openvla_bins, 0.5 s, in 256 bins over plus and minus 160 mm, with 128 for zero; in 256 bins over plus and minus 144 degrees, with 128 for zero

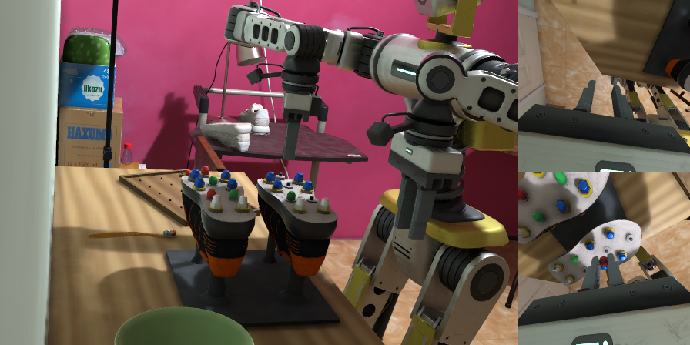R 58 -39 1243, -12 95 29, 2 -29 96, 15. L 211 73 908, -12 95 29, -26 -31 92, 30. Base. Camera 1350, 12 -95 -28

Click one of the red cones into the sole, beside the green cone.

160 168 91 130 115 124 0 128 128 128 128 128 128 71 128 128 128
